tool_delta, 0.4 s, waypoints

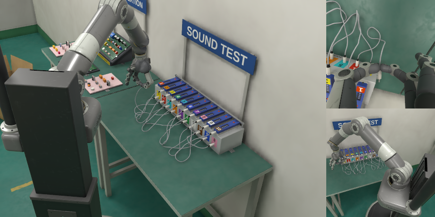R -100 991 1663, 5 100 -2, -73 5 68, 0, tips 0 -13 158, 30 100 173, 0 8 160, -30 101 173. Base. Camera 1912, 1 57 82, 100 -1 0

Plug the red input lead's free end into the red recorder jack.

R490463513504503525500t500503498i500500500m500496497r500500500 B500500500
